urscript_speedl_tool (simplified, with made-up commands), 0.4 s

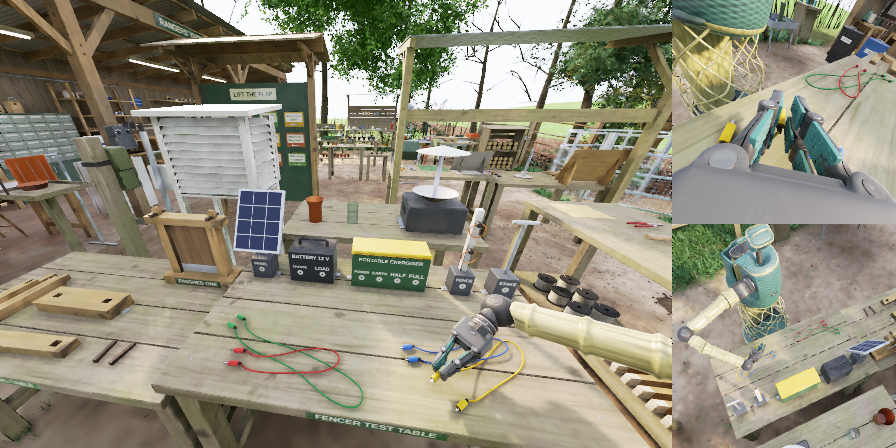R 273 589 357, -80 38 -46, -49 0 87, 13. Head -10 26. Camera 656, 0 44 90, 100 0 0

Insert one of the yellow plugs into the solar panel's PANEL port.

speedl(in_tool([0.124, 0.197, 0.117, -0.54, -0.29, 0.27]), a=5)
rq_move(254)
set_head([0.00, 0.00])
